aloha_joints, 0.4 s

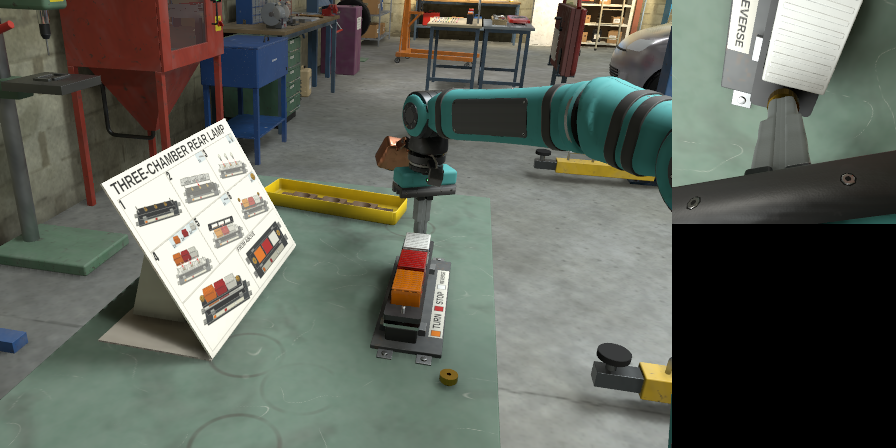R joints 75 7 95 0 78 9, 234 -641 87, 0 0 -100, 99 11 0, 0. Camera 604 386 546, -18 -90 -39, -98 18 3
[1.308, 0.118, 1.650, 0.004, 1.369, 0.155, 0.00]

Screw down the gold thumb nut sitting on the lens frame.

[1.307, 0.122, 1.656, -0.001, 1.367, 1.241, 0.00]
